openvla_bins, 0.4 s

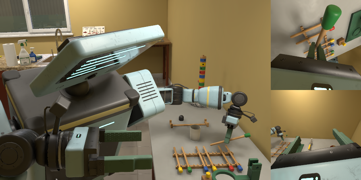R 7 103 431, 99 0 12, 11 15 -98, 110. L 437 242 1143, -24 97 9, -48 -3 -88, 9. Base. Camera 732, -3 -94 -34

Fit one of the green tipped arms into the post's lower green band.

128 128 128 128 128 128 255 138 117 126 98 82 113 0 128 128 128
